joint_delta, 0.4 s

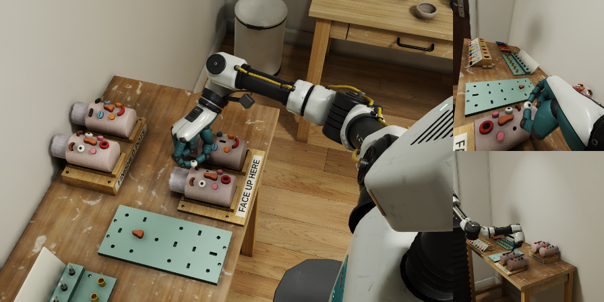R joints 10 54 73 108 -82 -59, 396 -415 116, -10 43 -90, 67 69 26, 5, tips 17 32 106, 18 61 108, 7 45 65, -10 41 58, -22 41 52. Torso joints 446. Base. Camera 140 286 1107, 15 -60 -78, -97 -25 1

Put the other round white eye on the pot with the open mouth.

R440526407648539370495t500502499i500495498m500500500r500500500l501499501 B500500500
